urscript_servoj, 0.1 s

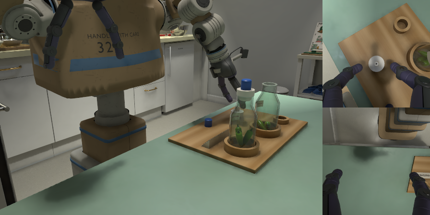R joints 156 34 -123 116 -75 47 73, 327 -271 245, 0 0 -100, 0 100 0, 126, tips 0 -74 146, 0 74 147. L joints 125 -5 -125 106 -71 15 -18, 395 179 68, 21 37 -91, 87 -49 0, 53, tips 0 35 146, 0 -35 147. Torso joints 392. Base. Camera 768 -539 302, -66 69 -31, 73 69 -2
servoj([2.7219, 0.5875, -2.1480, 2.0231, -1.3058, 0.8248, 1.2811]) # right
rq_move(0) # right
set_thumb([0.000, -0.074, 0.146]) # right
set_index([0.000, 0.074, 0.147]) # right
servoj([2.1786, -0.0924, -2.1877, 1.8425, -1.2431, 0.2549, -0.3179]) # left
rq_move(148) # left
set_thumb([0.000, 0.035, 0.146]) # left
set_index([0.000, -0.035, 0.147]) # left
set_torso([0.392])
set_base([0.000, 0.000, 0.0000])

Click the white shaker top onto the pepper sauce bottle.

servoj([2.1443, -0.0958, -2.2313, 1.8424, -1.2012, 0.2104, -0.3124]) # left
rq_move(147) # left
set_thumb([0.000, 0.035, 0.147]) # left
